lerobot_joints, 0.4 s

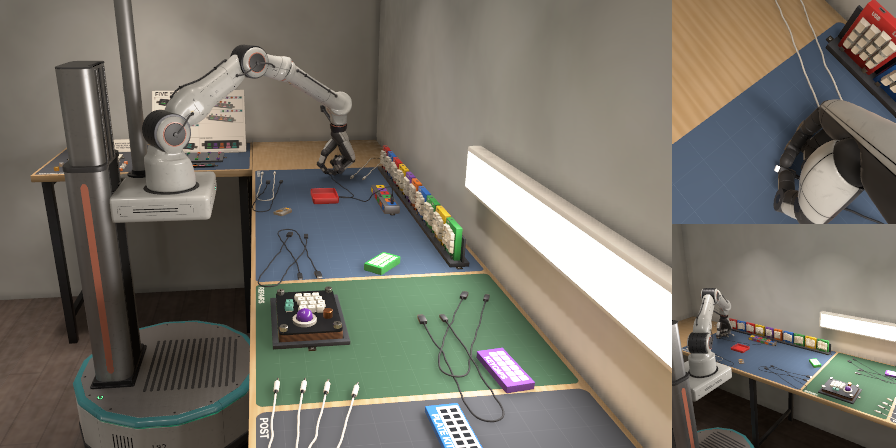R joints -31 51 69 -5 62 -6, 591 419 21, -56 1 -83, 78 32 -53, 0, tips 19 54 155, 26 78 156, 9 65 89, -14 61 79, -31 60 72. Torso joints 498. Base. Camera 351 -1863 659, 12 93 -35, 99 -12 1
{"j1.pos": -31.4, "j2.pos": 51.2, "j3.pos": 69.2, "j4.pos": -5.1, "j5.pos": 61.9, "j6.pos": -6.5, "grip.pos": 0, "thumb_x.pos": 18.9, "thumb_y.pos": 53.6, "thumb_z.pos": 155.3, "index_x.pos": 26.3, "index_y.pos": 78.4, "index_z.pos": 156.2, "middle_x.pos": 9.2, "middle_y.pos": 64.6, "middle_z.pos": 88.9, "ring_x.pos": -14.1, "ring_y.pos": 61.5, "ring_z.pos": 78.9, "little_x.pos": -31.3, "little_y.pos": 59.8, "little_z.pos": 71.8, "t1.pos": 498.3, "forward.pos": 0.0, "left.pos": 0.0, "turn_left.pos": 0.0}

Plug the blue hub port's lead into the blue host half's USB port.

{"j1.pos": -34.8, "j2.pos": 53.3, "j3.pos": 66.9, "j4.pos": -5.4, "j5.pos": 61.2, "j6.pos": -2.6, "grip.pos": 0, "thumb_x.pos": 21.9, "thumb_y.pos": 63.6, "thumb_z.pos": 149.3, "index_x.pos": 27.3, "index_y.pos": 71.4, "index_z.pos": 153.2, "middle_x.pos": 9.2, "middle_y.pos": 64.6, "middle_z.pos": 89.1, "ring_x.pos": -14.3, "ring_y.pos": 61.8, "ring_z.pos": 79.3, "little_x.pos": -31.2, "little_y.pos": 59.9, "little_z.pos": 72.3, "t1.pos": 498.3, "forward.pos": 0.0, "left.pos": 0.2, "turn_left.pos": 0.0}
